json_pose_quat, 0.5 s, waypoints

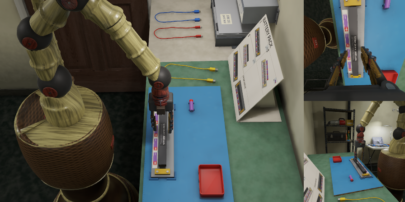R 427 -6 99, -1 0 -100, 100 6 -1, 48. Camera 557 -970 1320, -11 67 -74, 99 10 -6
{"arm": {"position": [0.427, -0.006, 0.099], "rotation": [0.004, -0.684, -0.730, 0.003], "gripper": 0.048}}

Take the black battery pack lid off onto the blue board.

{"arm": {"position": [0.428, -0.007, 0.058], "rotation": [0.000, -0.684, -0.730, -0.001]}}
